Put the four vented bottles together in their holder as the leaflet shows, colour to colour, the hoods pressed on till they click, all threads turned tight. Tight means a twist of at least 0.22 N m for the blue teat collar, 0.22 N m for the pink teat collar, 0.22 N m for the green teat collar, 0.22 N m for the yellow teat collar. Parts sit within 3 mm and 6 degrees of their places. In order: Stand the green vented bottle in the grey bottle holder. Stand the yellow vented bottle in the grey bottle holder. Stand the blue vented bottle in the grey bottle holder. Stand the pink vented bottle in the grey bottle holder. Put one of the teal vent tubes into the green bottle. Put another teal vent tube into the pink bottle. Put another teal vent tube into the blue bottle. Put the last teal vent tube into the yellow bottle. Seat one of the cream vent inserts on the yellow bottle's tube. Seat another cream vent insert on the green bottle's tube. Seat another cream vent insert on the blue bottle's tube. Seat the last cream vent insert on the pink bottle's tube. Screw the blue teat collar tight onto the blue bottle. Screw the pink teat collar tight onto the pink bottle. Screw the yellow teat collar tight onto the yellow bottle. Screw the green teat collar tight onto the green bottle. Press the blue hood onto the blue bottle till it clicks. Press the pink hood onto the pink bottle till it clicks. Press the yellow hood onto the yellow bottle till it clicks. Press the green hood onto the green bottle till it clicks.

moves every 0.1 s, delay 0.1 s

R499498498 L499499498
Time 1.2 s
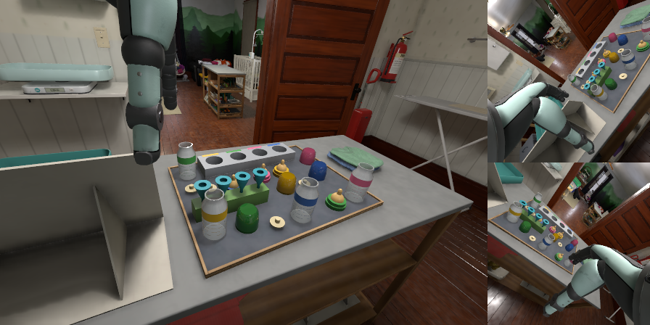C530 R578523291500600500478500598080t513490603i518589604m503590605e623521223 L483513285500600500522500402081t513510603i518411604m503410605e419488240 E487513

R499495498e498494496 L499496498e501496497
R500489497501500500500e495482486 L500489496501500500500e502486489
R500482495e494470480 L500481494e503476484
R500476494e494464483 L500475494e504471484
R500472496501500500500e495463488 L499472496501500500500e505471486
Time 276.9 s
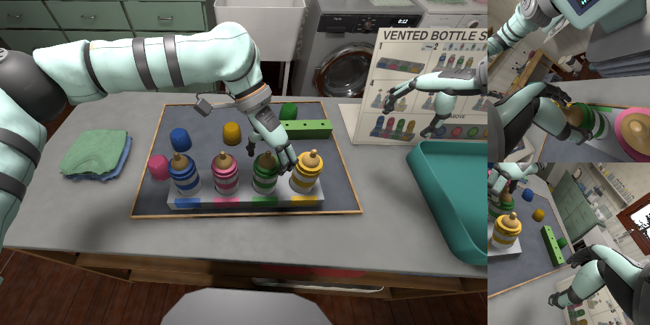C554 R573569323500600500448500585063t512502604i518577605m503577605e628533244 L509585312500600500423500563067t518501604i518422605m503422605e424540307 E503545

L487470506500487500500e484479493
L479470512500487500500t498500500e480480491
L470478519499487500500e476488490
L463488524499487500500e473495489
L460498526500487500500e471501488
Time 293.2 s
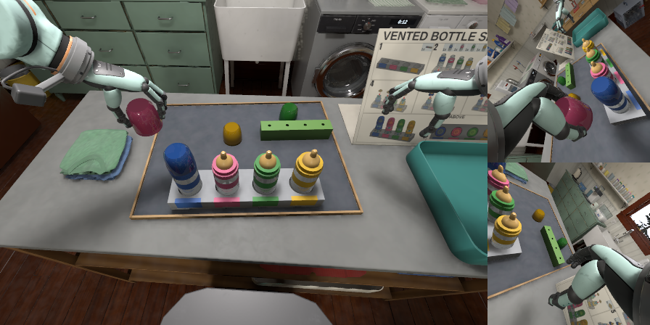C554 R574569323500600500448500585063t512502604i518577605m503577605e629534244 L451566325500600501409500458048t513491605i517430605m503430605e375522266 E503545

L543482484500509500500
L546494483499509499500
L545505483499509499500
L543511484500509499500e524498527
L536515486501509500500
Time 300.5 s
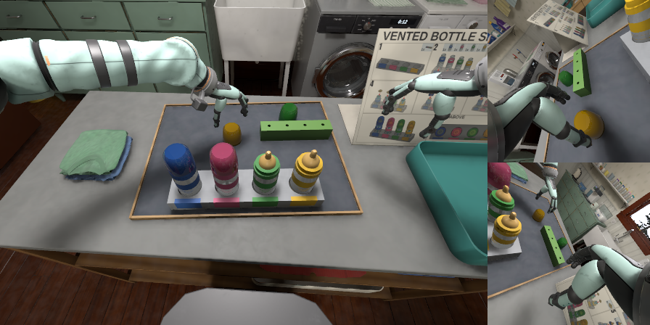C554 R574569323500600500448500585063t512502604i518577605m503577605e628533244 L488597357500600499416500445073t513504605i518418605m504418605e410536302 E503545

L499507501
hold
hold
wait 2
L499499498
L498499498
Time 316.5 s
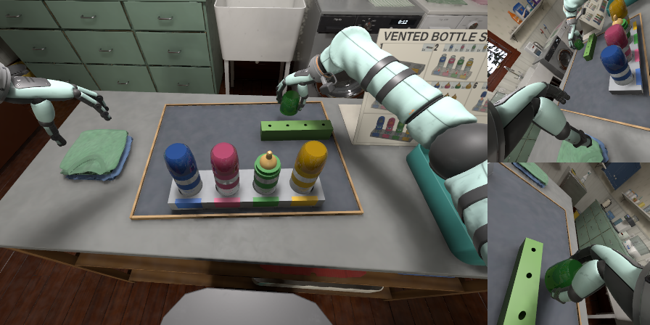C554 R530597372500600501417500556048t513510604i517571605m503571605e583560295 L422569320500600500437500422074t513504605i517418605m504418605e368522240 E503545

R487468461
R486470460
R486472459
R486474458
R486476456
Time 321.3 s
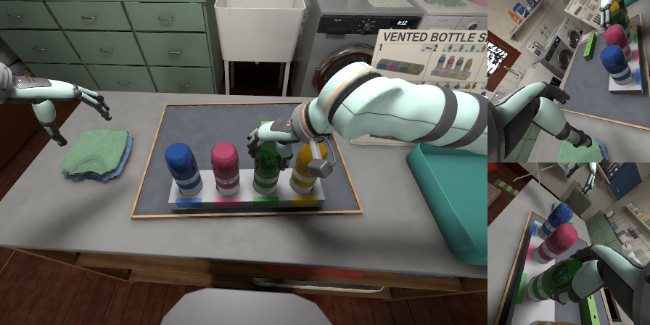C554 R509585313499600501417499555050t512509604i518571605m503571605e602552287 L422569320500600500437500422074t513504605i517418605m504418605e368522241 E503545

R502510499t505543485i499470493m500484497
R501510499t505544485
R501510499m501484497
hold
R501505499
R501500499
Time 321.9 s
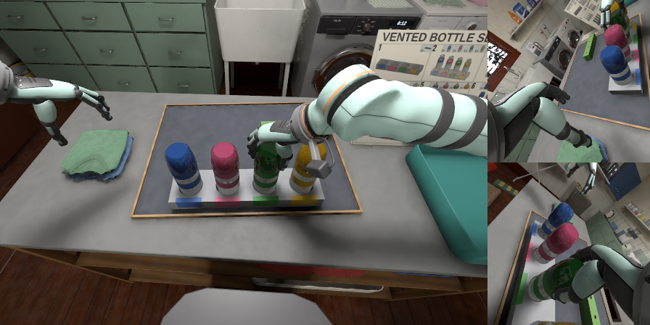C554 R509585313499600501417498555049t512509604i518571605m503571605e602552288 L422569320500600500437500422074t513504605i517418605m504418605e368522241 E503545

R501496499 L501498500
R501493499
R501493498
hold
hold
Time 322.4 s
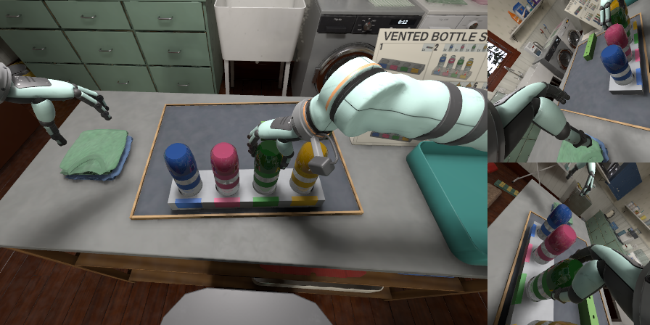C554 R509583312499600501416499555049t512509604i518571605m503571605e602550287 L422569320500600500437500422074t513504605i517418605m504418605e368522240 E503545

R501498499
hold
Rt503534491i499477496m500488498
R501501499t501512499i500492500m500496500
R501503499t500499500i500501500m500501500
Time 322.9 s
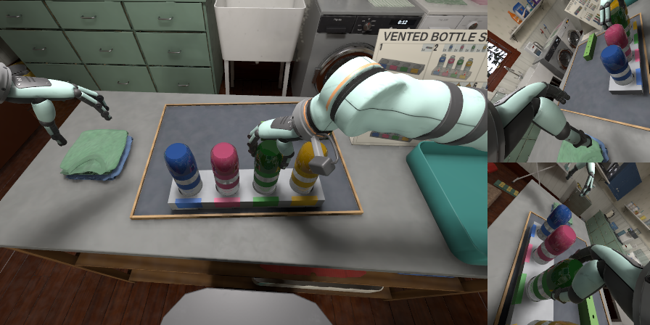C554 R509583312499600501417499555049t512509604i518571605m503571605e602550287 L422569320500600500437500422074t513504605i517418605m504418605e368522240 E503545

Rt500499500i500501500m500501500
Rt500499500i500502500m500502500
Rt500499500i500502500m500502500
R500498499500501500500t500495500i500505500m500506500
R500494499500502500500t501489499i499511500m500510500
R501489499500502500500t501490500i499511500m500511500
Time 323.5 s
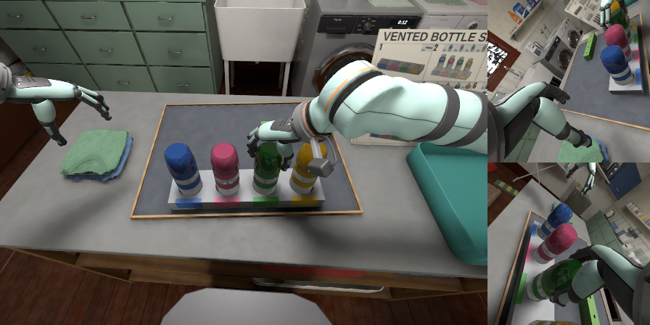C554 R509584312499600501417499556057t512505604i519575605m503575605e602551287 L422569320500600500437500422074t513504605i517418605m504418605e368522240 E503545

R502481499500504500500t501494500i499507500m500506500e499490501
R505474499500506500500i499500500m500501500
R511468500500506500500t500501500i500496500m500498500
R518464501500506500500i500497500
R529467503500506500500
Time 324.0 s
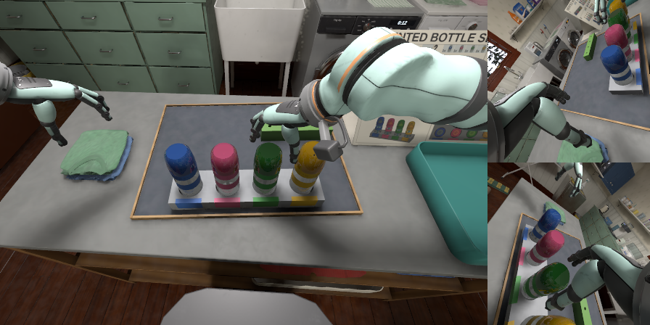C554 R512573313499600501422499562075t513496604i517583606m503583605e603543286 L422569320500600500437500422074t513504605i517418605m504418605e368522240 E503545

R538473506500506499500
R544480507500506499500
R547487507500506500500
R548493507500506500500
R549497507500506499500
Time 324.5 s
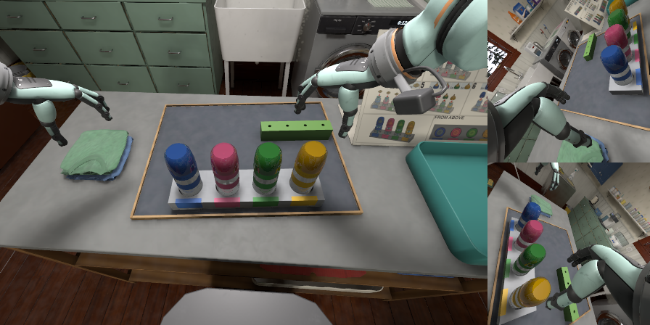C554 R532560316499600501430499571073t513497604i518582606m503582605e616534272 L422569320500600500437500422074t513504605i517418605m504418605e368522240 E503545

R549501507499507499500
R548504507499507499500
R547507507500506500500
R546509507500506500500
R539510506500506499500
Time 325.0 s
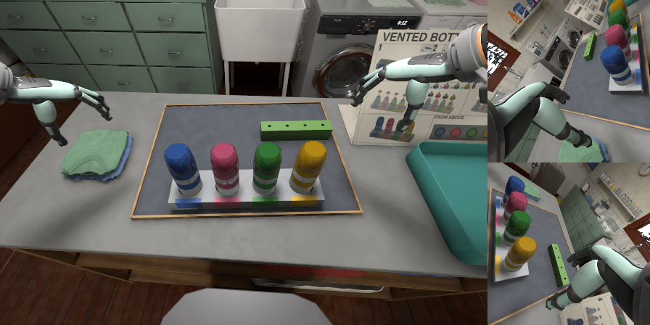C554 R559562321499600500439499579073t513497604i518582606m503582605e626533253 L422569320500600500437500422074t513504605i517418605m504418605e368522241 E503545

R530511504500506499500
R520510503500505499500
R511508501500504499500
R504504500
R501500499
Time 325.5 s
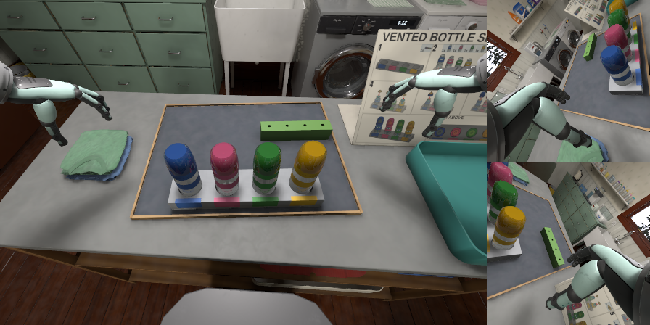C554 R574568324500600500447500585073t513497604i518582606m503582605e628532245 L422569320500600500437500422074t513504605i517418605m504418605e368522241 E503545

hold
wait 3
R499499499
hold
hold
hold
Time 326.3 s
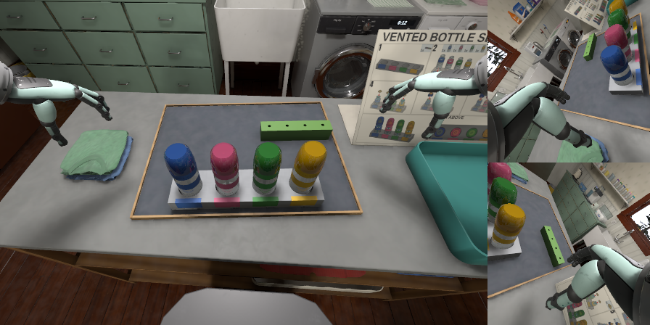C554 R574569324501600500447500585073t513497604i518582606m503582605e628533245 L422569320500600500437500422074t513504605i517418605m504418605e368522241 E503545

R500498499
hold
hold
hold
hold
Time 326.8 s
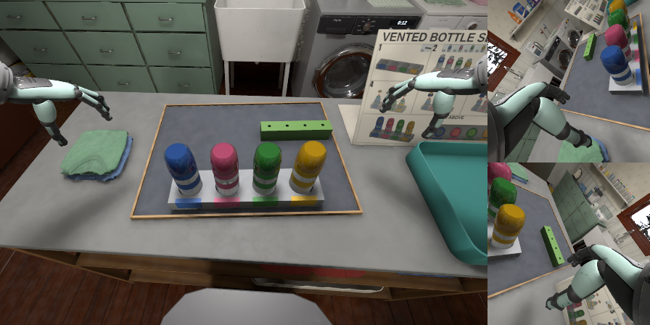C554 R574568324501600500447500585073t513497604i518582606m503582605e628533245 L422569320500600500437500422074t513504605i517418605m504418605e368522241 E503545

hold
hold
hold
hold
hold
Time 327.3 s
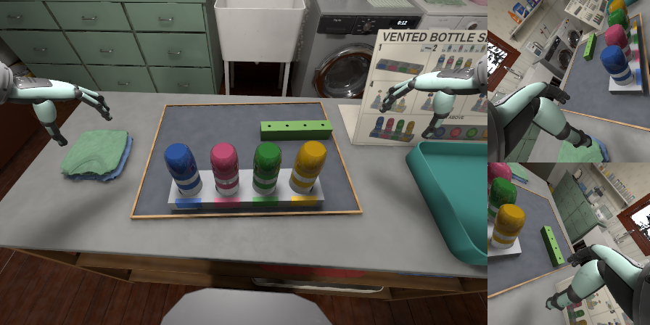C554 R574568324501600500447500585073t513497604i518582606m503582605e628533245 L422569320500600500437500422074t513504605i517418605m504418605e368522241 E503545

done
